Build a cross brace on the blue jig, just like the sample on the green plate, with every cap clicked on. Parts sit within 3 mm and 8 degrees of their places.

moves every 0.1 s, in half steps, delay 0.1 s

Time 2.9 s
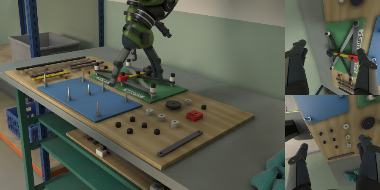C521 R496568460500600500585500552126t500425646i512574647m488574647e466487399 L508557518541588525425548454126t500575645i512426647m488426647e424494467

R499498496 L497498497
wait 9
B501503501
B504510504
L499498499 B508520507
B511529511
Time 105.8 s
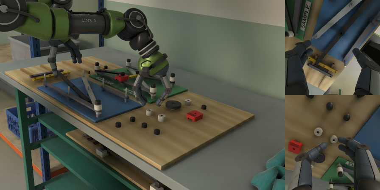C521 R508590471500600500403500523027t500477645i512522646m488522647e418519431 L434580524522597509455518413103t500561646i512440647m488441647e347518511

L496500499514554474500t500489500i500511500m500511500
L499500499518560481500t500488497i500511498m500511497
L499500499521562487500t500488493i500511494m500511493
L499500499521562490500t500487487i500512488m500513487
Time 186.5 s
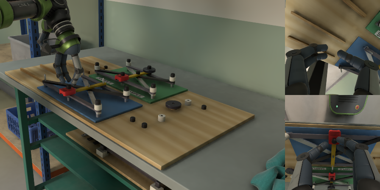C521 R443581490500600500423500564021t500480645i512518646m488518646e394517423 L415578557500600500592500462022t500520629i512481631m488481631e324519519

R507500490
R508500491
R506502494
R501504496
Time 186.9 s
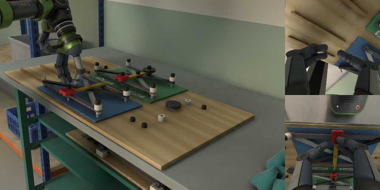C521 R445581489500600500423500564021t500480645i512518646m488518646e393517423 L415578557500600500592500462022t500520629i512481631m488481631e324519519

R499506499
R499508499
R497508500
R499508499t500500501
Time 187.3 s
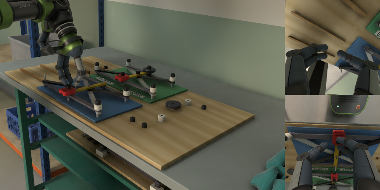C521 R445582488500600500423500564021t500480645i512518646m488518646e393517423 L415578557500600500592500462022t500520629i512481631m488481631e324519519

R499510499m500501501
R499510499i500501501
hold
R500508497i500502502
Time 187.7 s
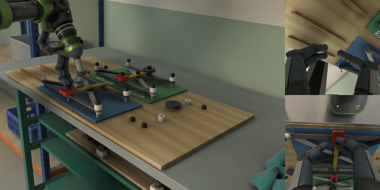C521 R445583489500600500423500564020t500480646i512517645m488517646e393517423 L415578557501600500592500462022t500520629i512481631m488481631e324519519

R500508497499500499500
R499506499i500503502m500503502
R499502499i500503502
R499498499
R500494497i500504502m500504502
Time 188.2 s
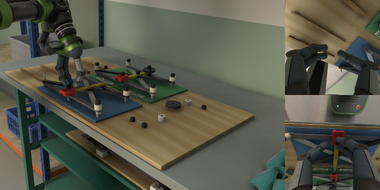C521 R445583489500600500423500564019t500480646i512517646m488517646e393517423 L415578557501600500592500462022t500520629i512481631m488481631e324519519

R500492497
R499492499m500502501
Ri500499499m500499499
hold
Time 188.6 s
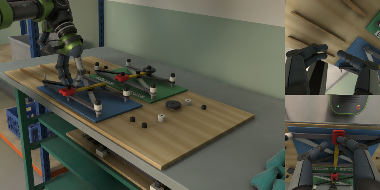C521 R445581488500600500423501564023t500480646i512520648m488520648e393517423 L415578557500600500592500462022t500520629i512481631m488481631e324519519

hold
hold
R504488496500502500500
R514480488500506500500
R539478474500514500500
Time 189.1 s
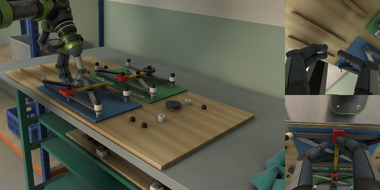C521 R445581488500600500423501564021t500480646i512519647m488519647e393517423 L415578557500600500592500462022t500520629i512481631m488481631e324519519

R565486460500522500500
R593492445500532500500
R611496432500538500500
R622498423499544499500
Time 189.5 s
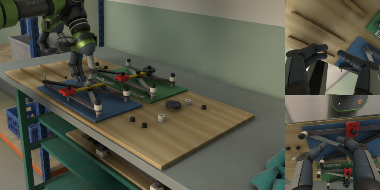C521 R458578481500600500434500575021t500480646i512519647m488519647e392518427 L415578557501600500592500462022t500520629i512481631m488481631e324519519

R626500422499544499500
R626508422499544499500
R621518425499542499500
R601534436499536499500
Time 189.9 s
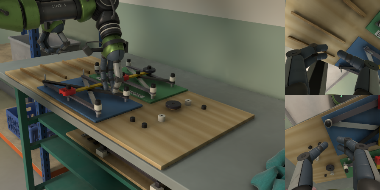C521 R481579467499600501457499590021t500480646i512519647m488519647e398519438 L415578557501600500592500462022t500520629i512481631m488481631e324519519

R576548454500528497500
R543552473
R518546487497508497500
R503528494
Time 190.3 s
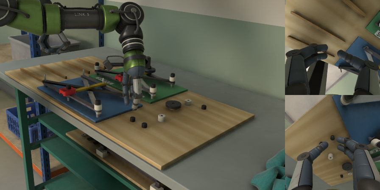C521 R495587459499600501471499596021t500480646i512519647m488519647e410519443 L415578557500600500592500462022t500520629i512481631m488481631e324519519

hold
hold
hold
hold
hold
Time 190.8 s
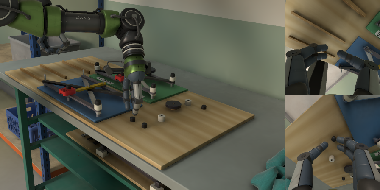C521 R495590459500600500472500596021t500480646i512519647m488519647e411518444 L415578557500600500592500462022t500520629i512481631m488481631e324519519

hold
R499508501
R499516501503500500500
R499528501
R499532501
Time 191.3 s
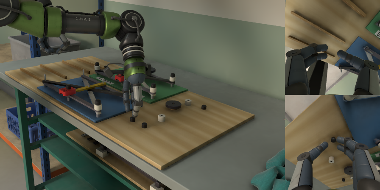C521 R495592459500600500472500596021t500480646i512519647m488519647e411518444 L415578557500600500592500462022t500520629i512481631m488481631e324519519

R497530500
R499524499
R499514499
hold
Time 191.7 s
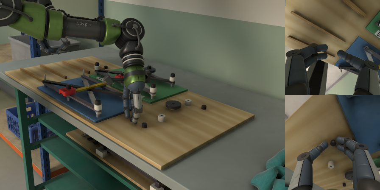C521 R495597459500600501472499596021t500480646i512519647m488519647e413518444 L415578557500600500592500462022t500520629i512481631m488481631e324519519

hold
R497502500500498500500
hold
Rt500504500i500496500m500495500
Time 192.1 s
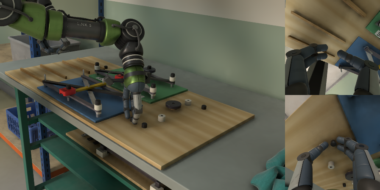C521 R495597459500600500472500596021t500481646i512519647m488519647e413518444 L415578557501600500592500462022t500520629i512481631m488481631e324519519

Rt500505500i500495500
Rt500505500i500495500m500495500
Rt500505500i500495500m500494500
Rt500505500i500495500m500494500
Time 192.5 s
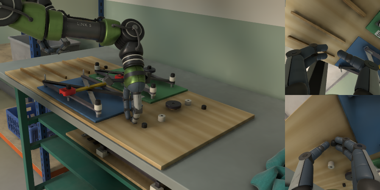C521 R495597459500600500472500596013t500484646i512514647m488514647e413518444 L415578557500600500592500462022t500520629i512481631m488481631e324519519

Rt500505500i500495500m500494500
R497502500t500501500i500494500m500499500
Rt500506497i500496498m500496498
Rt500512495i500493496m500491496
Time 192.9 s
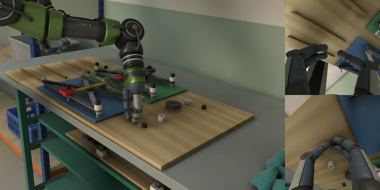C521 R495597459500600500472500596008t500486646i512511648m488511647e413518444 L415578557501600500592500462022t500520629i512481631m488481631e324519519

Rt500516492i500490494m500488494
Rt500515493
Ri500489496
R496498499i500489496
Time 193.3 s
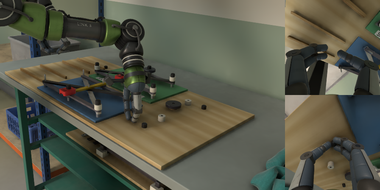C521 R495598460500600500471500596004t500489644i512510646m488510646e413518444 L415578557500600500592500462022t500520629i512481631m488481631e324519519

R497488500
R496474501
R490454510500494500500
R478440523500488500500
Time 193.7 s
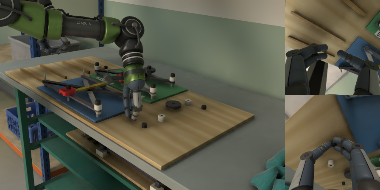C521 R495596460500600501471500596004t500489644i512510646m488510646e412518444 L415578557500600500592500462022t500520629i512481631m488481631e324519519

R460438547501474501500
R440446567503462503500
R425462586504452501500
R418476596504448501500
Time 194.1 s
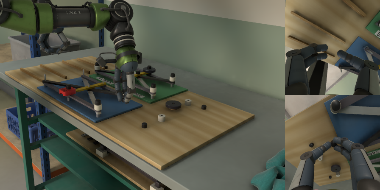C521 R487585469499600501455499589004t500489644i512510646m488510646e406519442 L415578557500600500592500462022t500520629i512481631m488481631e324519519

R414488600503446503500
R412494602504444504500
R415498599504444504500
R419500594504446504500t500512495i500488495
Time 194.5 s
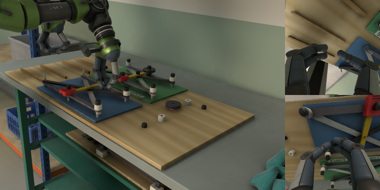C521 R471582487497600502428497569004t500489644i512510646m488510646e399519438 L415578557500600500592500462022t500520629i512481631m488481631e324519519

R429502584504454504500
R440504570504462504500
R458510549503474503500
R475514529501484501500
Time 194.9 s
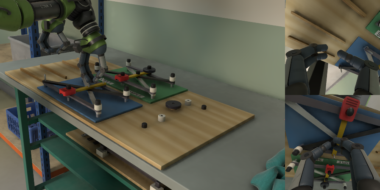C521 R459583502495600502411494546004t500489644i512510646m488510646e399519436 L415578557500600500592500462022t500520629i512481631m488481631e324519519

R489512511
hold
hold
hold
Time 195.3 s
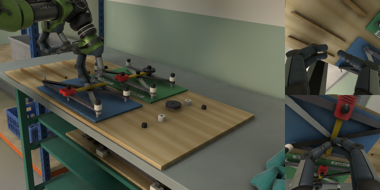C521 R457585504494600502409494542004t500489644i512510646m488510646e400519437 L415578557500600500592500462022t500520629i512481631m488481631e324519519

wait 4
R497502497
R497504497
R497506497
R499506499
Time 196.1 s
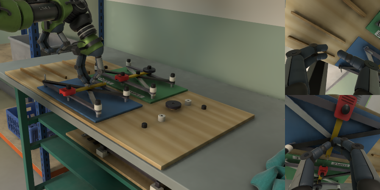C521 R457585504494600503409494542004t500489644i512510646m488510646e400519436 L415578557500600500592500462022t500520629i512481631m488481631e324519519

R500504497
R501502499
R500502500
hold
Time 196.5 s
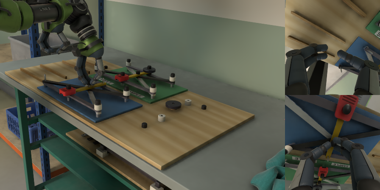C521 R457586504494600503409494542004t500489644i512510646m488510646e400519437 L415578557500600500592500462022t500520629i512481631m488481631e324519519

R496500501
R496500499
hold
R497502497
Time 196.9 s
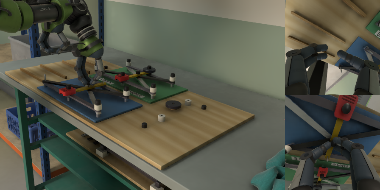C521 R457586504494600503409494542004t500489644i512510646m488510646e400519437 L415578557500600500592500462022t500520629i512481631m488481631e324519519

R499502499
hold
hold
R499500499
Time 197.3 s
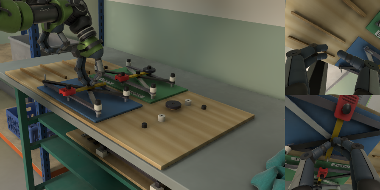C521 R457587504494600503409494542004t500489644i512510646m488509646e400519437 L415578557500600500592500462022t500520629i512481631m488481631e324519519

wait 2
R499500499t500506498i500494498m500494498
Rt500499500i500499500m500499500
Rt500499500i500502500m500502500
Rt500498500i500503500m500503500
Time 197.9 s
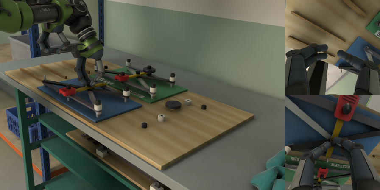C521 R457587504494600503409494542006t500487645i512511647m488510647e400519437 L415578557500600500592500462022t500520629i512481631m488481631e324519519

Rt500497500i500504500m500504500
Rt500494500i500506500m500507500
Ri500506500
Rt500497500i500504500
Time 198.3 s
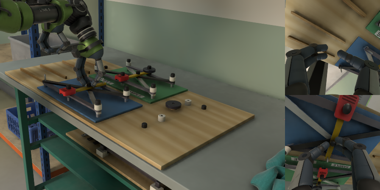C521 R457587504494600503409494542016t500482645i512516647m488516647e400519437 L415578557500600500592500462022t500520629i512481631m488481631e324519519

hold
hold
R499496499500500497500
R499492499497500494500
R499488499496500490500
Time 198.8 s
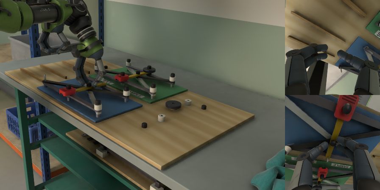C521 R457587504495600503409494542021t500481645i512519647m488518647e400519437 L415578557500600500592500462022t500520629i512481631m488481631e324519519

R499486499496500490500
R497484500
R500486500
R503490497
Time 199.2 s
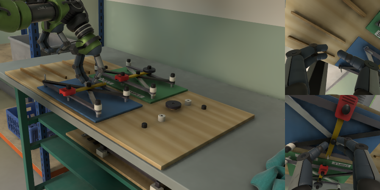C521 R457584504500600500409500542021t500481645i512519647m488518647e400519436 L415578557500600500592500462022t500520629i512481631m488481631e324519519

R508494494
R510496493
R510498493
R510498493
